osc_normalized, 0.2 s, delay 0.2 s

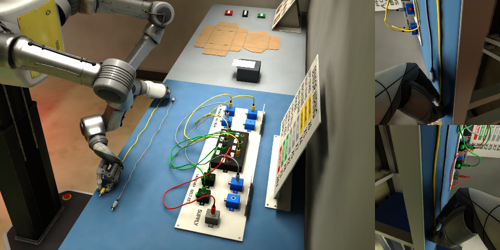R 412 -254 11, 0 -87 -50, 100 -1 0, 0, tips 16 38 135, 17 62 136, 7 47 74, -11 44 65. L 424 388 11, 1 87 -50, -100 1 0, 0, tips 17 -38 134, 17 -62 136, 7 -48 73, -10 -44 64. Base. Camera 908 -1108 926, -20 80 -57, 97 24 1

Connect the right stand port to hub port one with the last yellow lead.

[0.002, 0.021, 0.102, 0.079, 0.004, 0.002, 1.00, -0.004, -0.029, 0.012, -0.005, 0.026, 0.014, 0.000, 0.001, -0.010, 0.000, 0.004, -0.006, 0.003, -0.008, 0.096, -0.083, 0.003, 0.001, 0.99, -0.005, 0.025, 0.011, -0.005, -0.027, 0.018, 0.000, 0.000, -0.006, 0.000, 0.000, 0.000, 0.000, 0.000, 0.000]
